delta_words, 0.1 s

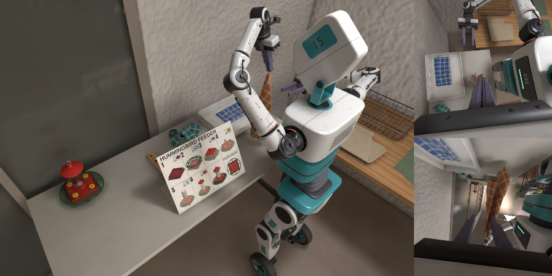R 461 870 1299, -84 0 -54, 54 0 -84, 45. L 294 623 1126, 33 94 5, 62 -18 -76, 2. Base. Camera 1120, 0 69 72, 100 0 0

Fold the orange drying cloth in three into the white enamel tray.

R right 0 L right 3 near 1 cw 7 close 2
